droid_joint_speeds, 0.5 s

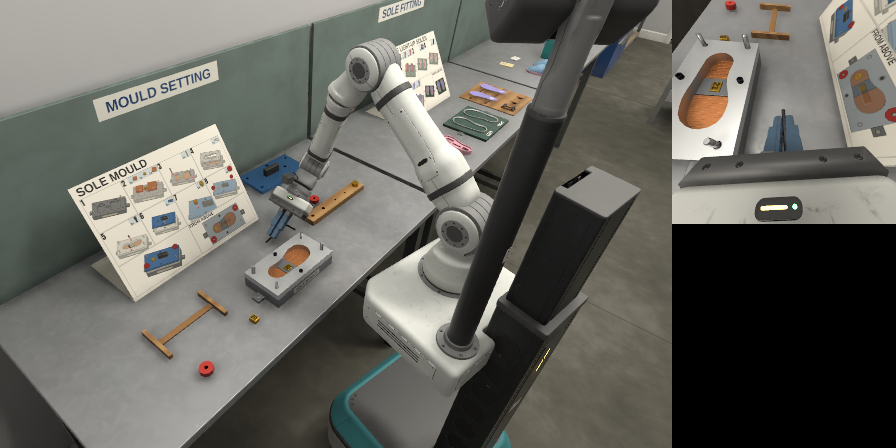R joints -8 45 115 70 54 17, 492 232 39, -16 75 -65, 94 31 12, 5. Torso joints 478. Base. Camera -323 750 885, 56 -52 -64, -64 -77 6

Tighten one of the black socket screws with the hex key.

[-0.07, -0.08, -0.06, -0.29, 0.11, -1.06, 1.00, 0.000, 0.000, 0.000, 0.000]
